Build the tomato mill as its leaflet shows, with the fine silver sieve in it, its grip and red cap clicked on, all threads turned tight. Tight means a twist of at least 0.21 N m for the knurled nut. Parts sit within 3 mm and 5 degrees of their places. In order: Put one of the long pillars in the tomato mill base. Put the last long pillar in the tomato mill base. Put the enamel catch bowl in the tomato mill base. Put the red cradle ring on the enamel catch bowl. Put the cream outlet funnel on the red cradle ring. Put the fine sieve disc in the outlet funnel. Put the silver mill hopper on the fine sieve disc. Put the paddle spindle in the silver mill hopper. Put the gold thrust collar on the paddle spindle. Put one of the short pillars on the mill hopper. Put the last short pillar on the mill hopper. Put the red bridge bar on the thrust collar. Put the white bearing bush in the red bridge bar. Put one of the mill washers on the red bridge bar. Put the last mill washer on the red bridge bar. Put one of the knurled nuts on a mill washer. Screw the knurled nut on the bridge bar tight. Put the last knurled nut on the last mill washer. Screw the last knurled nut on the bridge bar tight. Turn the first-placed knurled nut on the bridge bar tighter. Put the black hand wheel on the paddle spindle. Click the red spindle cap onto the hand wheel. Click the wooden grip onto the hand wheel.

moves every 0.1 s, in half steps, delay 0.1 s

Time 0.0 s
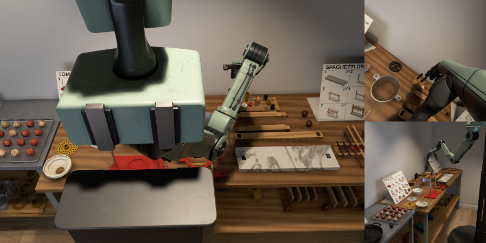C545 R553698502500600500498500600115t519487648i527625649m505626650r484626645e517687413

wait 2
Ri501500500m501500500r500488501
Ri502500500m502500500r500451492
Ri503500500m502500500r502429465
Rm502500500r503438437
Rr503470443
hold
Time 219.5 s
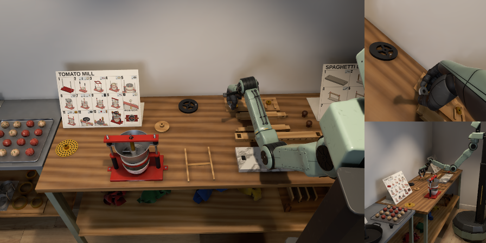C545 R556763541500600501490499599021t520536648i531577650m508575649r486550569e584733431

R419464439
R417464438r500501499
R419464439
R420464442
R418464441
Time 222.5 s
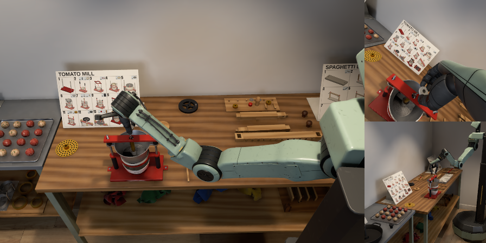C545 R442713457500600500490500599021t520536649i531577650m508575650r486551567e517703403

hold
hold
hold
hold
R494512500
R488526502
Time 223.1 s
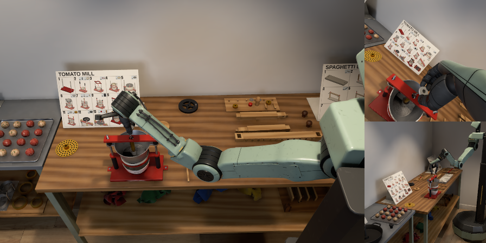C545 R441714457500600500490500599021t520536649i531577650m509575650r486551567e517703403

R492530503
R497526501
R502526501
R503524499
R503522499
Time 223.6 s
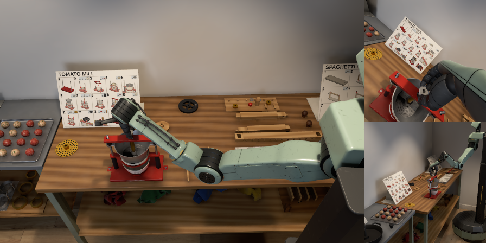C545 R441722458500600500490500599021t520536649i531577650m509575650r486551567e519706402

R500518500
R500516500
R503514499
R503514499
hold
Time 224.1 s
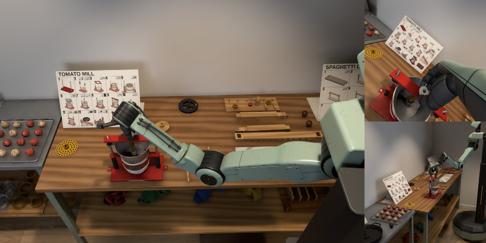C545 R441724458499600500490499599021t520536649i531576650m509575650r486551567e520707402

hold
R499512502
R497510501
hold
R499510497t502509498
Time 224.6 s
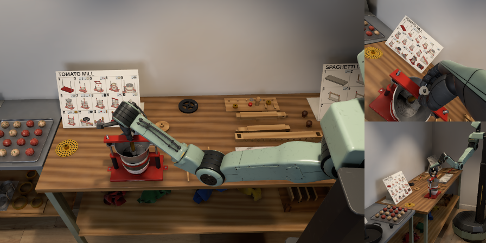C545 R440724458499600500490500599021t519536649i531576650m509575649r486551567e520707402

R501510496
R503510497
R504510500
R503510503
hold
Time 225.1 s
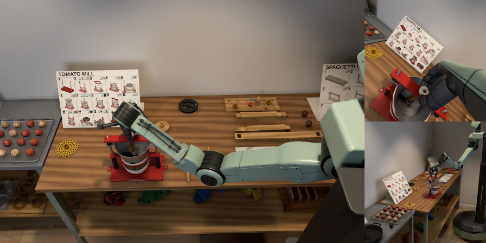C545 R441725457499600500490500599021t520536649i531576650m509575650r486551567e520708402

R499506504
hold
R501498498
Ri499494498
hold
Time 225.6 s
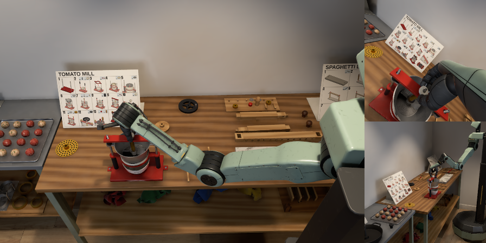C545 R441726458500600500490500599021t521536649i531577650m509575650r486551567e520708402

hold
R500504500t500506499i499496499m500498499
R500508500
hold
Rt501508498
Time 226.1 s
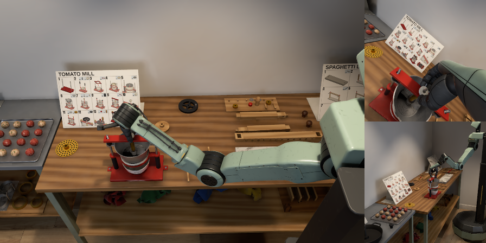C545 R441726458499600500490500599021t520535649i531576650m509575649r486551567e520708402

Rt501510498i499495499
Rt501511497m500497499
Rt500508498i499496499m500498500
Rt500502500i500498500m500499500
Rt500499500i500500499m500501500
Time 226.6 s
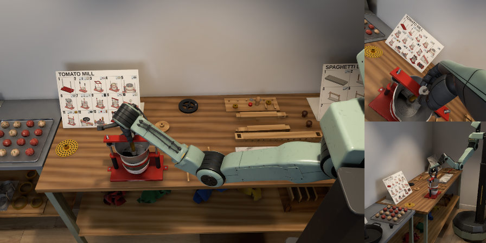C545 R441726458500600500490500599021t520535649i531577650m509575649r486551567e520708402

Rt500499500i500501500
Rt500499500
Rt500499500i500502500m500502500
Rt500497500i500503500m500504501
Rt500493500i500507500m500510501r500499503
